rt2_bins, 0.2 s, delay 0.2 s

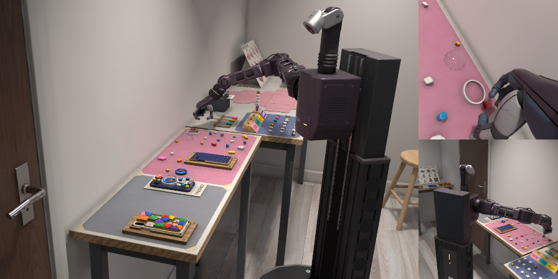R 347 -555 879, 0 0 -100, 100 -8 0, 17, tips 14 19 91, 14 60 92, 6 36 62, -8 34 55, -18 33 50. Base. Camera 799 1363 1500, -23 -91 -34, -97 23 3

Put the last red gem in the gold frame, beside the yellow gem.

0 137 115 120 128 128 128 201 128 128 128 128 128 128 128 128 128 128 128 128 128 128 128 128 128 128
